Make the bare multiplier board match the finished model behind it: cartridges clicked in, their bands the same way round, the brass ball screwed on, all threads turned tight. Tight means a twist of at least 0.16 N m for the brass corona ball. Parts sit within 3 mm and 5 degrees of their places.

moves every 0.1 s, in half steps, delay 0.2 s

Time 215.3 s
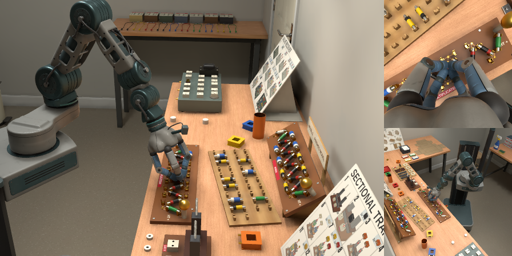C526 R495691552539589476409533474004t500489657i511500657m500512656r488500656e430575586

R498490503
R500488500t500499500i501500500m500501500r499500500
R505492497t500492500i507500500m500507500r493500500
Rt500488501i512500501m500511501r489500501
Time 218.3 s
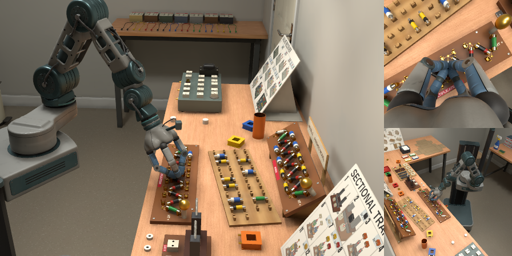C526 R493689553546584471412538472004t500489657i512500656m500512657r488500657e426574589

R501514498
R502514497i497500499m500497499
R505514497
R507512495
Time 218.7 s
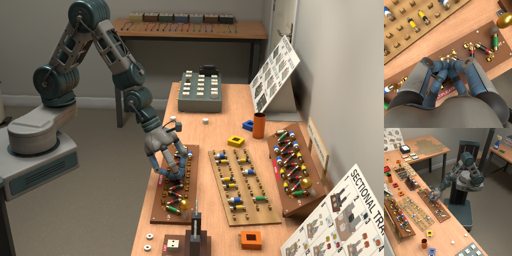C526 R493690553546584471412539472004t500489657i512500656m500512656r488500656e428575588

R509512495
R509512495
R507512495
R507512495
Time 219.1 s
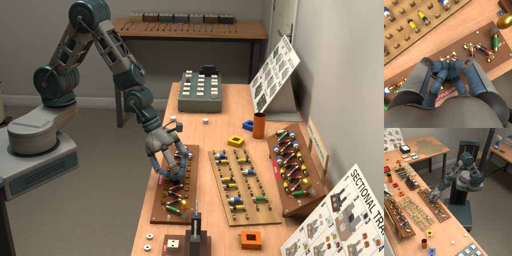C526 R494690552546584471412538472004t500489657i512500657m500512656r488500656e428575588

hold
R505516497
R504518498
R504520498
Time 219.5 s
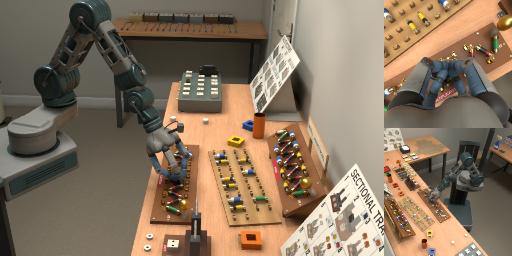C526 R495690552546584471412538472004t500489657i512500657m500512656r488500656e429575587

R504522498
hold
R501524498502500501500
hold
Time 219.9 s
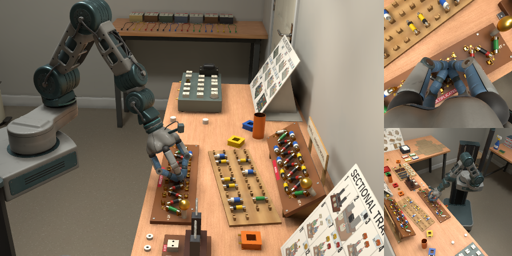C526 R495691552546584471412539472004t500489657i512500657m500512656r487500656e429576587

hold
R501504498
R503484500
R509448507503494502500t500498500i501500499m500501499r499500500
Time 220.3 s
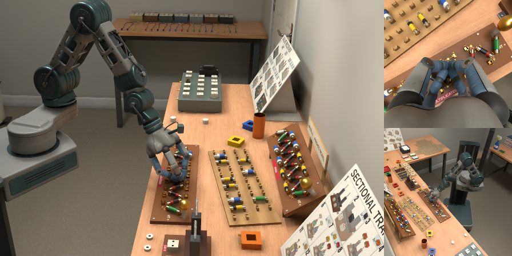C526 R495691552547584471412539472004t500489657i512500657m500512656r487500656e430576587

R521416522511486506500t500490501i509500501m500509501r491500501
R547420553525472510500t500485501i514500501m500514501r486500501
R576440581534458512500i513500501m500513501
R593466599521452512500
